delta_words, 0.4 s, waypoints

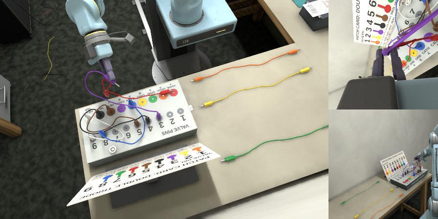R -190 526 352, 28 55 -79, -62 73 30, 13. Camera 780, -6 91 42, 100 7 0

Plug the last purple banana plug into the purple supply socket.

R right 22 up 49 tipaway 13 cw 12 tipright 30 close 13
